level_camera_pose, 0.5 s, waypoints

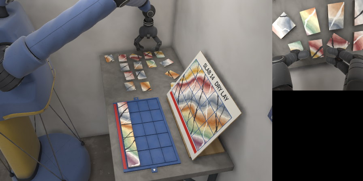R 61 922 1424, -1 100 0, -100 -1 8, 49, tips 0 -36 159, 15 35 160, -15 35 160. Base. Camera 1810, -1 66 75, 100 1 0
R515730606499600500400499508049t500500500i500500500m500500500 B500500500

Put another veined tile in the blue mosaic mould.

R516735607499600501401499485049
